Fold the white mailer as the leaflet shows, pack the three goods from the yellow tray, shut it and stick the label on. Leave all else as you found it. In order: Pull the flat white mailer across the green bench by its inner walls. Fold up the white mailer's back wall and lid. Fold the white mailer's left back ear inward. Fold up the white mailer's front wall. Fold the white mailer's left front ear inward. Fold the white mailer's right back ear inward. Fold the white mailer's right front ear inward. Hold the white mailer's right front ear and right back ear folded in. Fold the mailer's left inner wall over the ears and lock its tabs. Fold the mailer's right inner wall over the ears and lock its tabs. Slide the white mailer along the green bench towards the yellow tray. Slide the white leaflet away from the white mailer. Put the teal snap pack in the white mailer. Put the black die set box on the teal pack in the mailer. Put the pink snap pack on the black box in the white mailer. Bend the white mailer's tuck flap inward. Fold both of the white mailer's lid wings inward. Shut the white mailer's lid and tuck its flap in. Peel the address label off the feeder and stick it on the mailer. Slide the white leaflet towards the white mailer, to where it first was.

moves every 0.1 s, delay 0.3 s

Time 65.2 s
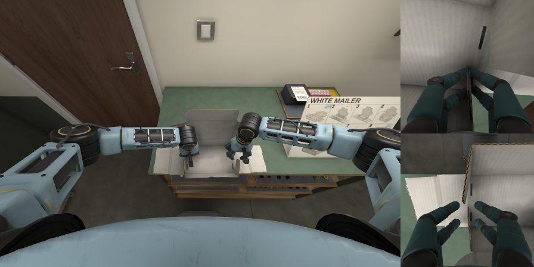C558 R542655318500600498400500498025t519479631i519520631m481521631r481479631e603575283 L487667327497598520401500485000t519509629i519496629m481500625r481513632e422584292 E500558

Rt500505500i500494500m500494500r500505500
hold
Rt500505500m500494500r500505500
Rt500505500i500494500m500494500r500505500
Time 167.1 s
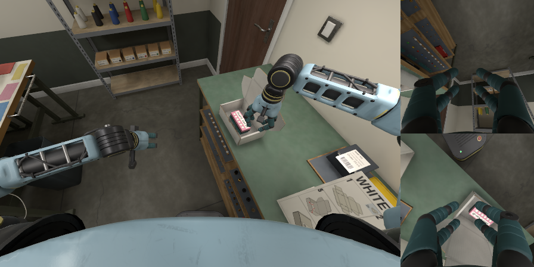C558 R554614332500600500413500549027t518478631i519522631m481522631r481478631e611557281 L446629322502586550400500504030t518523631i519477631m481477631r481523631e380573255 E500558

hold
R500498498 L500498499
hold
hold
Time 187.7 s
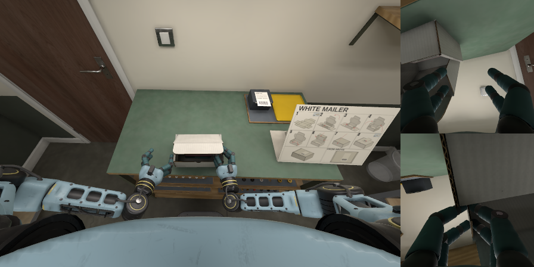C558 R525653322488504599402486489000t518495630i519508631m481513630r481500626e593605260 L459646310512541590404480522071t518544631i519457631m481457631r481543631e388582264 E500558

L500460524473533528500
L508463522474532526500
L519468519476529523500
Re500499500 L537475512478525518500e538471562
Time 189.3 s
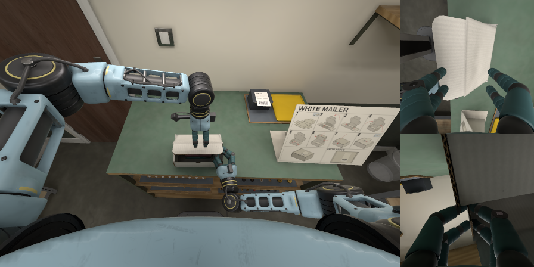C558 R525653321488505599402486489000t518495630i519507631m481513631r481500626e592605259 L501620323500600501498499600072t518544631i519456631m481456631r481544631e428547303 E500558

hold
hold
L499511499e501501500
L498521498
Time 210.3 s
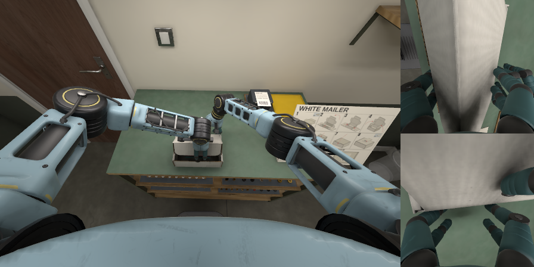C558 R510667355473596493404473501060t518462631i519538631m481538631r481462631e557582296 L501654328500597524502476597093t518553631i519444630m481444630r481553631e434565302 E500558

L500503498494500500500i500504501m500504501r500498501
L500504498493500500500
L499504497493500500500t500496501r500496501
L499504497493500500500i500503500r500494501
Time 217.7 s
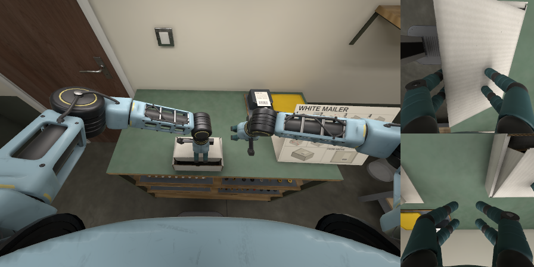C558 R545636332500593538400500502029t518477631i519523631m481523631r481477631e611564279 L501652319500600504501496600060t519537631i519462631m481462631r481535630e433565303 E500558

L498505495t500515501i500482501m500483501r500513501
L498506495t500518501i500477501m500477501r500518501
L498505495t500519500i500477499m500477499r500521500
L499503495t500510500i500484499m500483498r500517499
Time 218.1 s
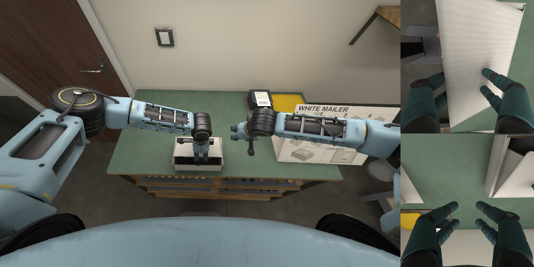C558 R545636332500593538400500502029t518477631i519523631m481523631r481477631e611564279 L501651319500600506501494600045t519533630i519472630m481472630r481533630e433564303 E500558

L499502493498500500500t500502500i500495500m500493499r500512499
L499502493i500501500m500501500r500506499
L499502493t500495500i500509501m500509501r500493501
L499502493t500488501i500518501m500519502r500479502
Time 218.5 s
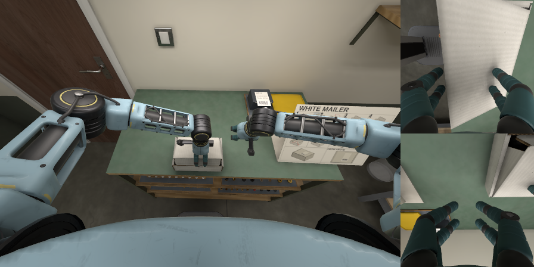C558 R545636331500593537400500502029t518477631i519523631m481523631r481477631e611564278 L501653317500600504501496600089t519553631i519448631m481448631r481552631e433565302 E500558

L499503494t500482501i500527500m500527500r500469501
L499503494499501500500i500519500m500520500r500476500
L499504494t500489500i500513499m500513499r500482499
L498505493t500494500i500504499m500504499r500488499
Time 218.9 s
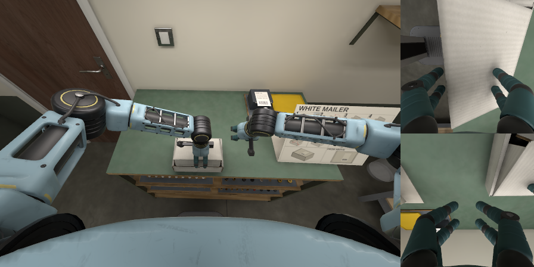C558 R545636331500593538400500502029t518477631i519523631m481523631r481477631e611564279 L501653315500600503501497600081t519551631i519453632m481453631r481552631e432566302 E500558

L498507493t500496500i500500499m500500499r500492499
L498508493t500498500i500498499m500498499r500495500
L499509494t500499500i500497499m500497499r500496500
L499508495i500498499m500498499r500497500
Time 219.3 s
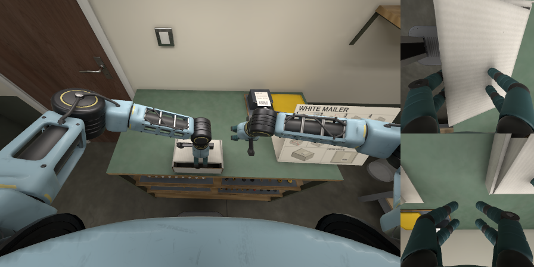C558 R545636332500593538400500502029t518477631i519523631m481523631r481477631e611564279 L501654315500600504502496600063t519544631i519465632m481464632r481544632e432566302 E500558

L499507496t500499500i500499500m500499500r500497500
Li500499500m500499500r500497500
Lr500497500
hold
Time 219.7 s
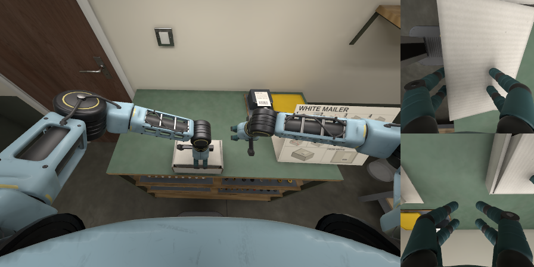C558 R545636331500593538400500502029t518477631i519523631m481523631r481477631e611564279 L501656313500600504502496600072t519546631i519458631m481458631r481546631e433567302 E500558

Lt500498500r500498500
hold
L499502498498500500500i500499500r500498501
L499502499496500501500m500499500
L499503499493500501500
L499504500491500500500t500504501i500494500m500494500r500503501
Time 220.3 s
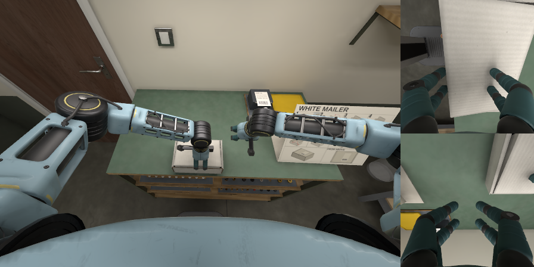C558 R545636332500593538400500502029t518477631i519523631m481523631r481477631e611564279 L501656313500600503502497600074t519547631i519457631m481456631r481546630e433567302 E500558

L499505500490500500500
L499505500491500500500
L499504500492500500500
L499503500493500500500r500502500
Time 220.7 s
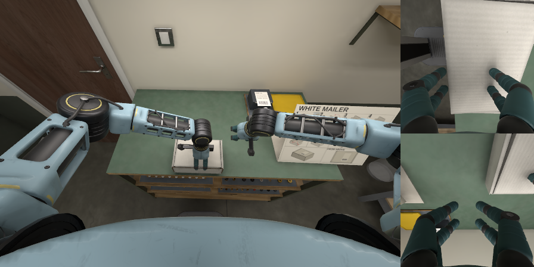C558 R545636332500593538400500502029t518477631i519523631m481523631r481477631e611564279 L501657313499600498502502600075t519546631i519455631m481455631r481547631e434568302 E500558

L499505500494500500500
hold
L499504500
L498499500500500500500
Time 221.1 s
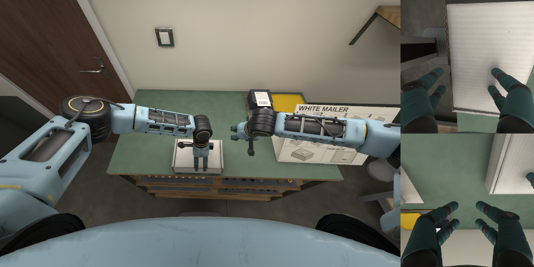C558 R545636332500593538400500502029t518477631i519523631m481523631r481477631e611564279 L501657313500599490502510599083t519550631i519451631m481450631r481548631e434570302 E500558

L497492500503499500500
L489486502505497500500e486486502
L480480503507493500500i500498500m500499500r500502500e479481502
L469479506507489500500
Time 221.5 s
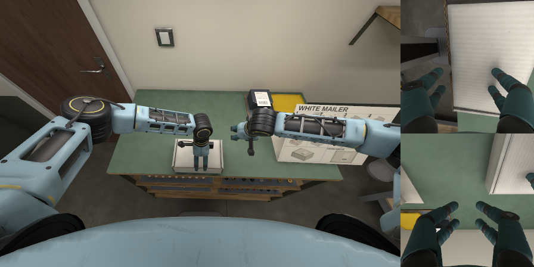C558 R545636332500593538400500502029t518477631i519523631m481523631r481477631e611564280 L501657314500599488502512599084t519550631i519451631m481450631r481548631e434570302 E500558

L460480508507485500500
L455481511506483500500m500499500
L454481512506482500500
L454481512506482500500
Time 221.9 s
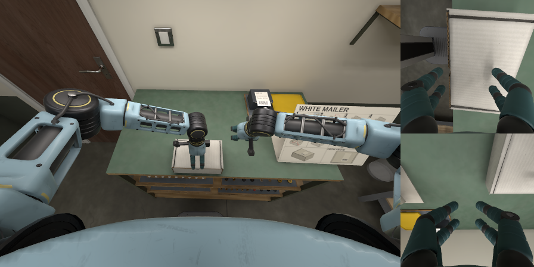C558 R545636331500593538400500502029t518477631i519523631m481523631r481477631e611564278 L496652314500600495495505600085t519551632i519450631m481450631r481550631e428565301 E500558

L454481512507482499500
L453482513507480499500
L451483515508479498500e460486477
L449484517509477497500
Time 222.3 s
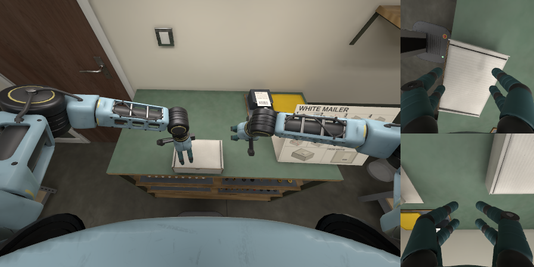C558 R545636331500593538400500502029t518477631i519523631m481523631r481477631e611564278 L482646318501600503476497597086t519551632i519449631m481449631r481551631e414559298 E500558

L448485519511476496500
L447485521512474495500
L447485521512474494500
L447485522512474494500
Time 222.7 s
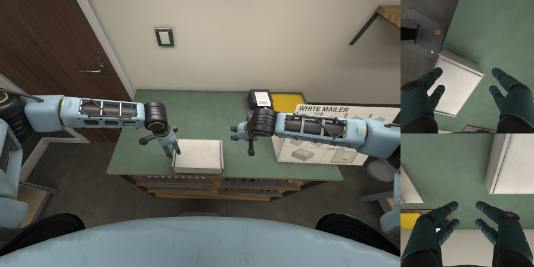C558 R545636331500593538400500502029t518477631i519523631m481523631r481477631e611564279 L466640324502599512454490588086t519551632i519449631m481449631r481551631e400555290 E500558

L451486520511476495500
L466491514508483497500
L482495507
hold
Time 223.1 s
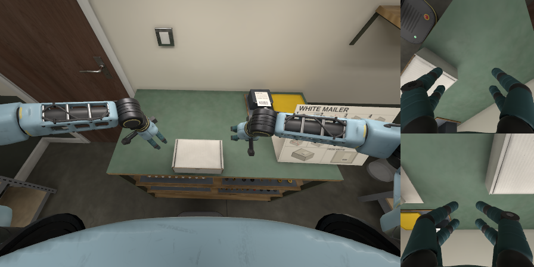C558 R545636332500593538400500502029t518477631i519523631m481523631r481477631e611564279 L451636330503597524433484572086t519551632i519449631m481449631r481551631e388553279 E500558

hold
hold
hold
hold
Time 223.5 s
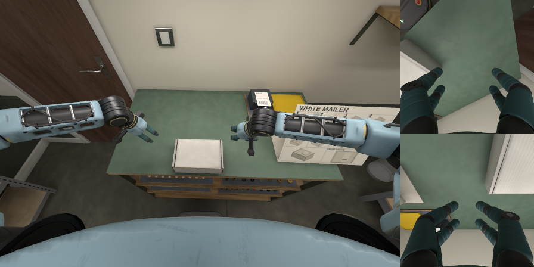C558 R545636332501593538400500502029t518477631i519523631m481523631r481477631e611564279 L440633335501595532420481557086t519551632i519449631m481449631r481551631e384553273 E500558

hold
L501499498
hold
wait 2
R501500503501500500500
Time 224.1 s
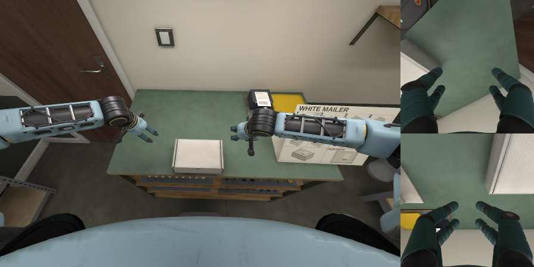C558 R545636332501593538400500502029t518477631i519523631m481523631r481477631e611564279 L440633335501595533420481557086t519551632i519449631m481449631r481551631e384553273 E500558

R504500524508497497500
R509500548517495494500
R514499566523492491500
R519498573526491488500
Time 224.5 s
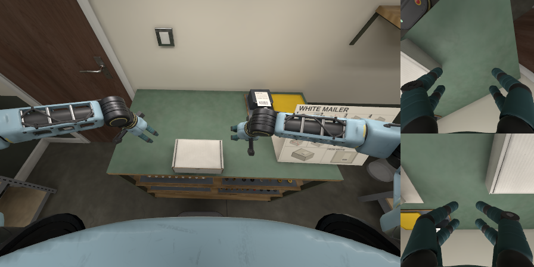C558 R545636332501593538400500502029t518477631i519523631m481523631r481477631e611564279 L441633335501595533420481557086t519551632i519449631m481449631r481551631e384553273 E500558

R523496574527489484500e486505513
R528496573528489479500e484505514
R533497569528488474500
R538499564526487469500
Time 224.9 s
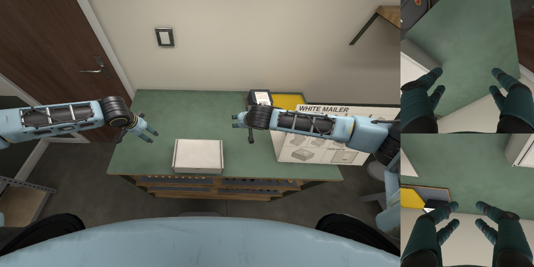C558 R550636354505581559401511494029t518477631i519523631m481523631r481477631e608566281 L441633335501595533420481557086t519551632i519449631m481449631r481551631e384553273 E500558

R541504554523487465500 L500500499
R543509544519487461500
R543517531514487459500
R542524520509487457500
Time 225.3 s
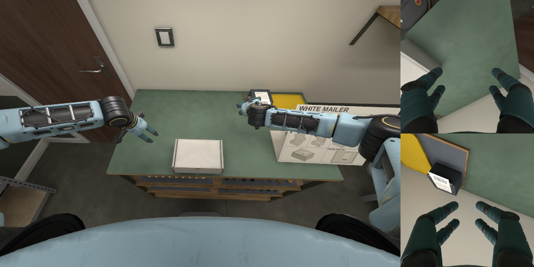C558 R561636377516557581409541489029t518477631i519523631m481523631r481477631e603568286 L441633335501595533420481557086t519551632i519449631m481449631r481551631e384553273 E500558

R540532508504487457500e479519506
R538539498500488456500
R535546489495488457500
R531549483492488459500
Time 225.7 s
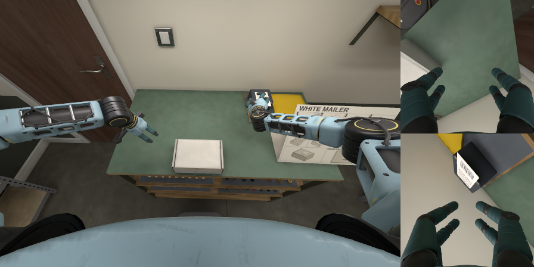C558 R575641388524535591439578486029t518477631i519523631m481523631r481477631e597573288 L440633335501595533420481557086t519551632i519449631m481449631r481551631e384553273 E500558

R522537484493491471500
R512521489496495483500
hold
hold
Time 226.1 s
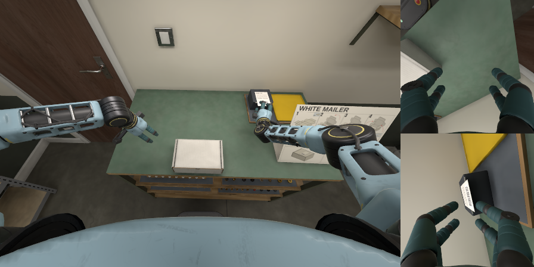C558 R586656385525528593483596476029t518477631i519523631m481523631r481477631e591580289 L440633335501595533420481557086t519551632i519449631m481449631r481551631e384553273 E500558

hold
hold
hold
hold
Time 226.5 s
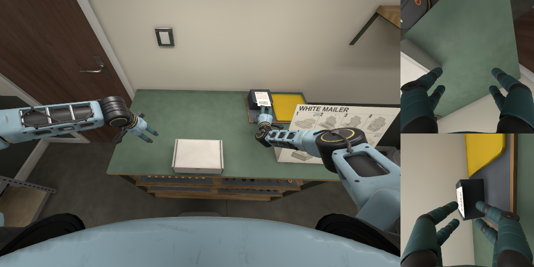C558 R588659384526527593493596474029t518477631i519523631m481523631r481477631e589583288 L440633335501595533420481557086t519551632i519449631m481449631r481551631e384553273 E500558

R500500499
hold
hold
R500500499
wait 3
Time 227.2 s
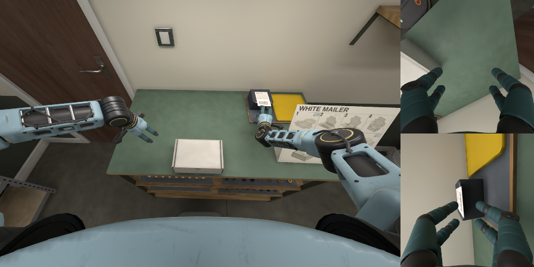C558 R588659384526527593493596474029t518477631i519523631m481523631r481477631e588583288 L440633335501595533420481557086t519551632i519449631m481449631r481551631e384553273 E500558

R507500514
R513500527
R515500532
R511498527
R506497515
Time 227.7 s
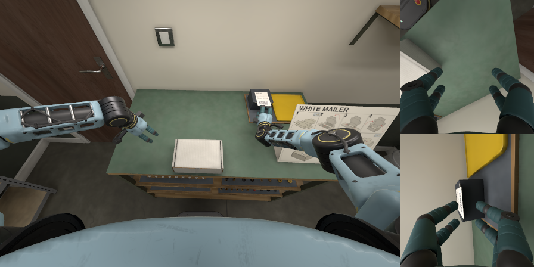C558 R589660386526527593493596474029t518477631i519523631m481523631r481477631e587584288 L440633335501595533420481557086t519551632i519449631m481449631r481551631e384553273 E500558

hold
hold
Rt500505500i500495500m500495500r500505500
R501498498
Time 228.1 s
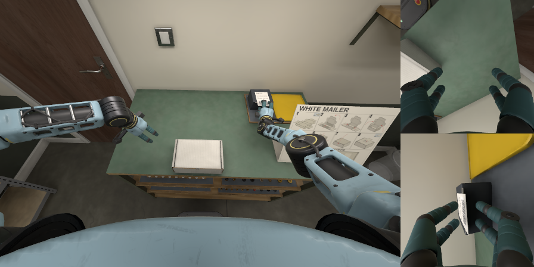C558 R592660395525527593493596474029t518477631i519523631m481523631r481477631e574591288 L440633335501595532420481557086t519551632i519449631m481449631r481551631e384553272 E500558

Rt500505500i500495500m500495500r500505500
Rt500505500i500495500m500495500r500505500
Rt500505500i500495500m500495500r500505500
Rt500505500i500495500m500495500r500505500
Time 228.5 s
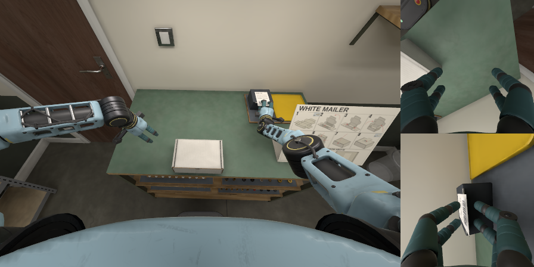C558 R593659395526527593493596474022t518481631i519519631m481519631r481481631e572592288 L440633335501595533420481557086t519551632i519449631m481449631r481551631e384553273 E500558

Rt500505500i500495500m500495500r500505500
Rt500505500i500495500m500495500r500505500
Rt500505500i500495500m500495500r500505500
Rt500505500i500495500m500495500r500505500
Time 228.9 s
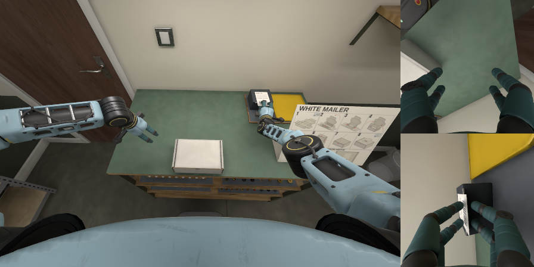C558 R593659395526527593493596474011t518487631i519514631m481514631r481486631e572592288 L440633335501595533420481557086t519551632i519449631m481449631r481551631e384553273 E500558

Rt500505500i500495500m500495500r500505500
Rt500500499i500495500m500495500r500505500
Rt500504498i500495498m500495498r500505498
Rt500510495i500487493m500487493r500514493
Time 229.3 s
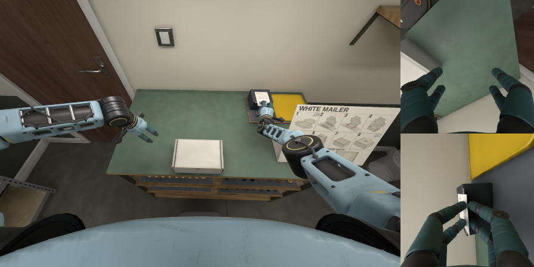C558 R593659395526527593493596474000t518492632i519508631m481509631r481491631e572592288 L440633335501595533420481557086t519551632i519449631m481449631r481551631e384553273 E500558

Rt500516492i500479487m500479487r500522487
Ri500479487m500479487r500522486
R500498498499500501500
R501497498498500501500
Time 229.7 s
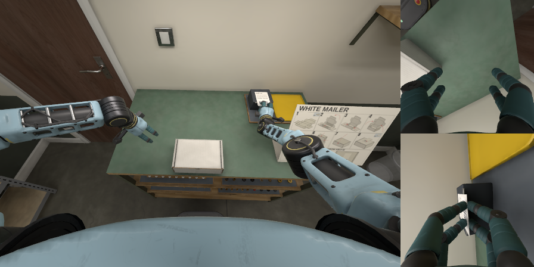C558 R593659395526527593493596474000t518494631i519506631m481506631r481493631e572592288 L440633335501595533420481557086t519551632i519449631m481449631r481551631e384553273 E500558

R501494499496500500500r500521488
R500490499495500500500
R500486499494499500500
R500477498494499501500
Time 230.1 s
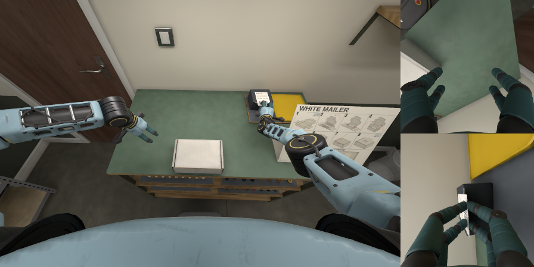C558 R593659395526528592493596473000t518494630i519505630m481505630r481494630e573591288 L441633335501595533420481557086t519551632i519449631m481449631r481551631e384553273 E500558

R499468496494499501500
R499460495494500500500
R496460492494500500500e533459500
R483469481494500500500e526465499
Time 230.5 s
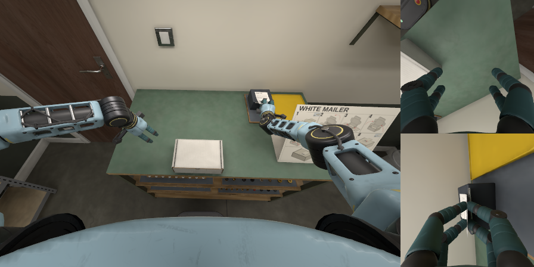C558 R593656395525534591493594467000t518494630i519505630m481505630r481494630e583584290 L440633335501595533420481557086t519551632i519449631m481449631r481551631e384553273 E500558

R468482469e519474497
R456491459496500500500
R452496454496500500500
R450496453
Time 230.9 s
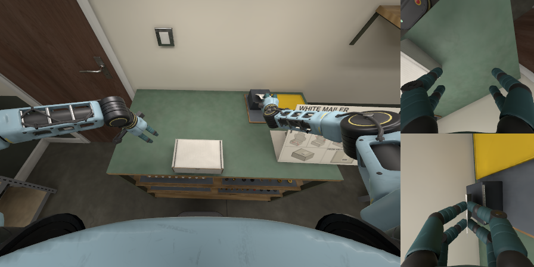C558 R591644393526539588493592461000t518494630i519505630m481505630r481494630e595570291 L440633335501595533420481557086t519551632i519449631m481449631r481551631e384553273 E500558

R450497452497500500500
R450497453497500500500
R450497453497500500500
R450498453497500500500e488504507
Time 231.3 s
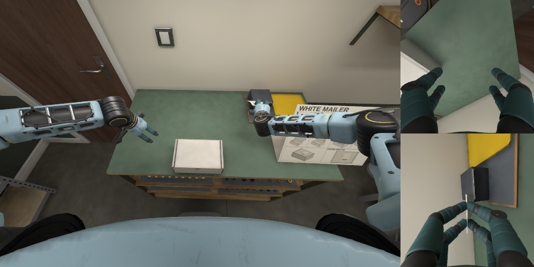C558 R574642377525544586493590457000t518494630i519505630m481505630r481494630e599566289 L440633335501595533420481557086t519551632i519449631m481449631r481551631e384553273 E500558

R449498452497500500500e484506509
R449498452497500500500e479508511
R449498452496500500500 L504500499t500495500i500505500m500506500r500495500
R450498452 L523502500498506498500t500489500i500511500m500512500r500489500e510499515
